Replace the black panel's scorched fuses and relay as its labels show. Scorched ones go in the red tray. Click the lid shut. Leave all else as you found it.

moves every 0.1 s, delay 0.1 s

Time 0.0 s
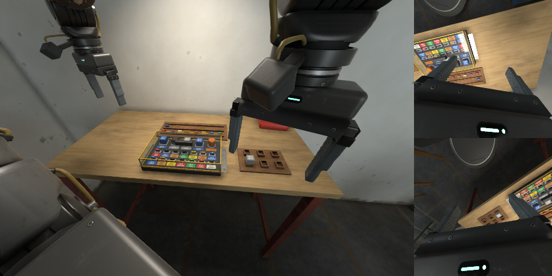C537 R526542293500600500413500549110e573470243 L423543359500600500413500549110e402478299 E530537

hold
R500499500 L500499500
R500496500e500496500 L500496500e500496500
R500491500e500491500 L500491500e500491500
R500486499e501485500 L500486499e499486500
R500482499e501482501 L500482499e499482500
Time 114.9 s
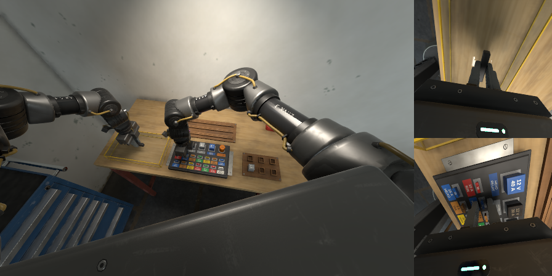C555 R473663336500600500515500599020e527567342 L408658348500600500515500599013e386552303 E486556

R500487499
R501480502500500500520
R504476505
R508479513
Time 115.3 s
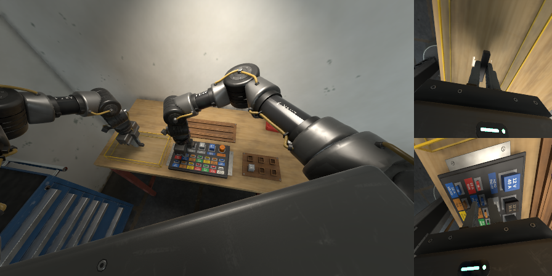C555 R473657337500600500515500599037e528562343 L408658348500600500515500599013e386552304 E486556

R513487522
R517496529
R517503529
R513508523
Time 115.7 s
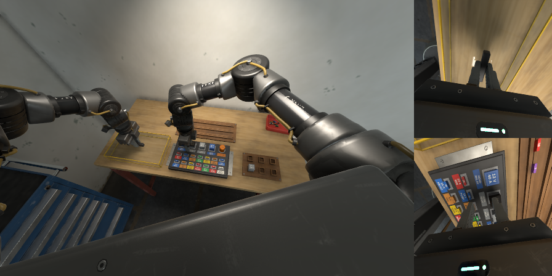C555 R478654346500600500515500599040e534559345 L408658348500600500515500599013e386552303 E486556

R508514514
R503518506
R501519501
R500514500
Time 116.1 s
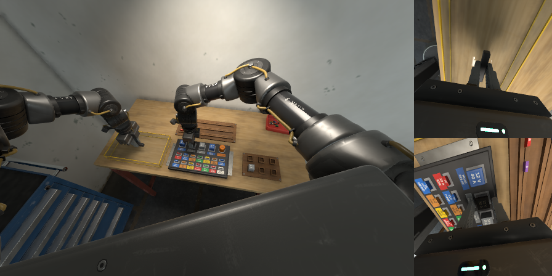C555 R480659350500600500515500599040e535562346 L408658348500600500515500599013e386552303 E486556

hold
R501502500
R500500499
hold
hold
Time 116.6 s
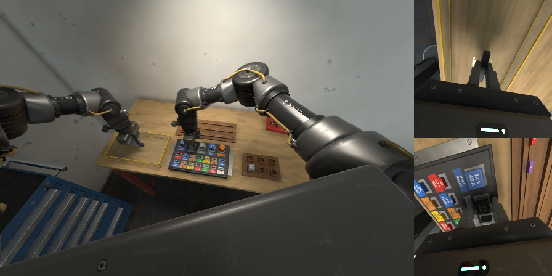C555 R480662350500600500515500599040e534565345 L408658348500600500515500599013e386552303 E486556

hold
R500500500500500500460
hold
hold
R501499500
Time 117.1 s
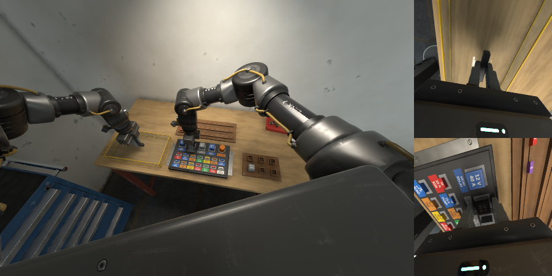C555 R480662350500600500515500599037e534565345 L408658348500600500515500599013e386552303 E486556

hold
hold
R501495500
R501489500
R501479500
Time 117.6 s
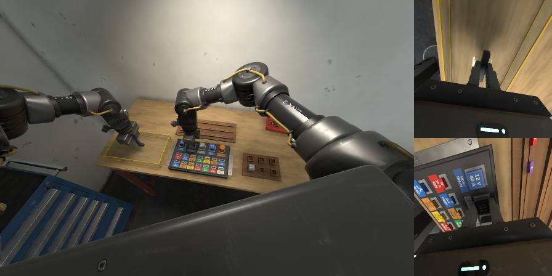C555 R481662350500600500515500599026e534565345 L408658348500600500515500599013e386552303 E486556

R501466500
R505460501
R512470501
R524485505
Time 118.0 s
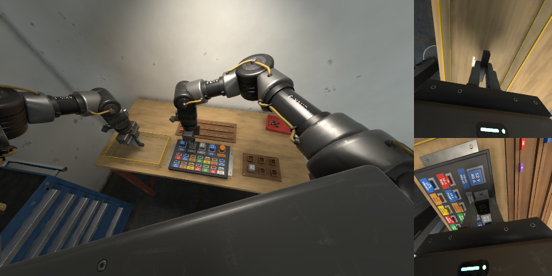C555 R481653351500600500515500599026e536558346 L408658348500600500515500599013e386552303 E486556

R537494511500501499500
R549499515501501499500
R556500515
R558499514501500500500
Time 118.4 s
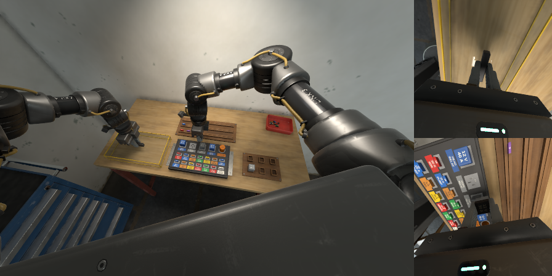C556 R494649354500600501516499599026e549555349 L408658348500600500515500599013e386552303 E486556

R558499514501499499500
R557499515502500499500e551493498
R557500515e549492496
R557500515
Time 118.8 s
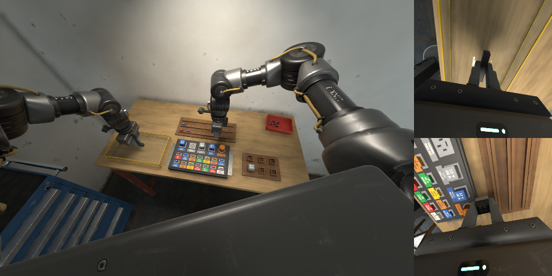C555 R516649360501600503515497599026e569554350 L408658348500600500515500599013e386552304 E486556

R558500515501500499500
R556499515
R557499515502500499500
R557500515
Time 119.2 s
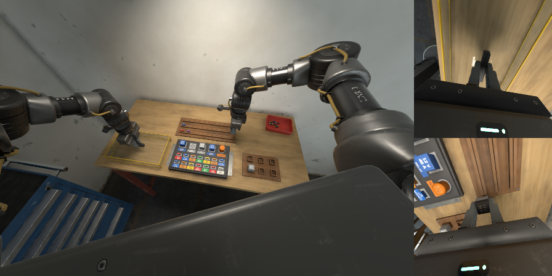C555 R538650366502600504515495599026e588552347 L408659348500600500515500599013e386553303 E486556

R557500515502500499500
R556499515
R557499515
R558499515501500499500e531495483
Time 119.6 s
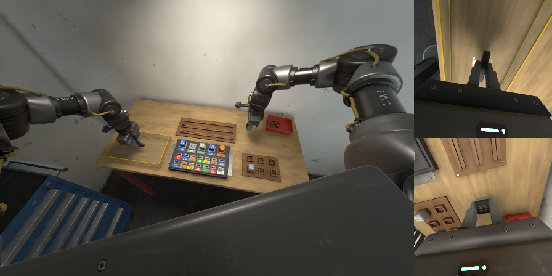C555 R560650373502600506515493599026e604551341 L408659348500600500515500599013e386553303 E486556

R557500515502500499500e528496483
R556500515e525497484
R557500516503500499500e524499483
R557501515e521500486
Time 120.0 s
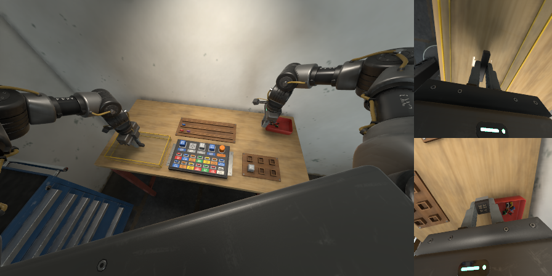C555 R583650379503600508515492599026e616550334 L408659348500600500515500599013e386553304 E486556

R557503515
R555506514
R555509514
R549510513
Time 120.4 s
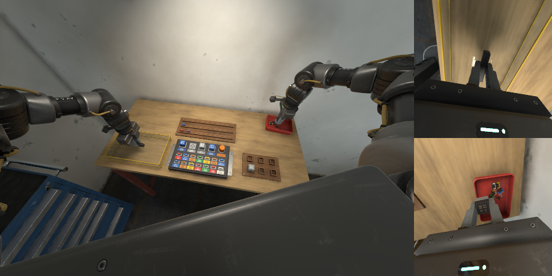C555 R605651385504599509515490598026e622550329 L408659348500600500515500599013e386553304 E486556

R537508510
R523505506
R510502503
hold
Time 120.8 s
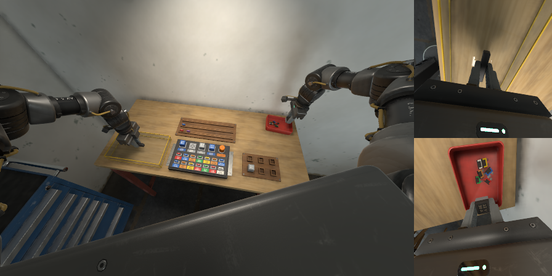C555 R620654389504599510515490598026e622554329 L408659348500600500515500599013e386552303 E486556

hold
R499499499
R500500499
R500506499
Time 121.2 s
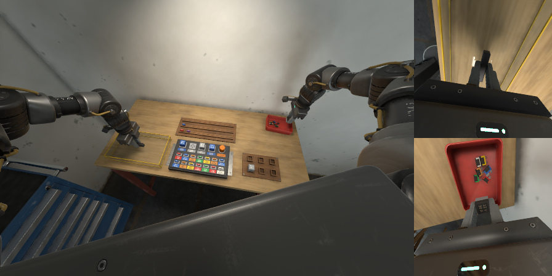C555 R621654389504599510515490598026e623554329 L408659348500600500515500599013e386553303 E486556

R500513500
R499519500
R499522500
R500521499
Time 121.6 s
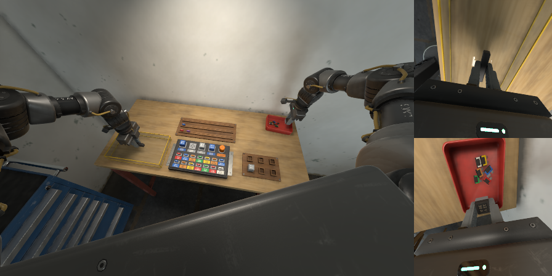C555 R621659389504599510515490598026e621556330 L408659348500600500515500599013e386553304 E486556

R500517499500500501510
R500510500
hold
hold
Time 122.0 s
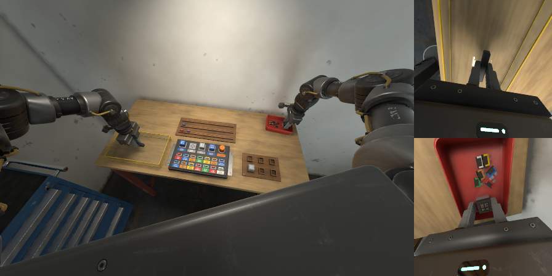C555 R621666389503600509515490598036e619561331 L408659348500600500515500599013e386552303 E486556

R500498499
R499490498
R497482496
R491478490
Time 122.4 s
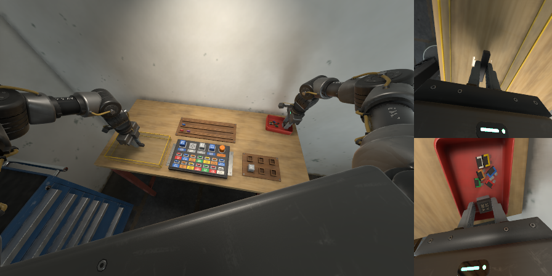C555 R621665389503599509515490598036e620560331 L408659348500600500515500599013e386552303 E486556

R483480482500500500504
R474487471499500500500
R466494462498500501500
R461499457498500501500e512493490
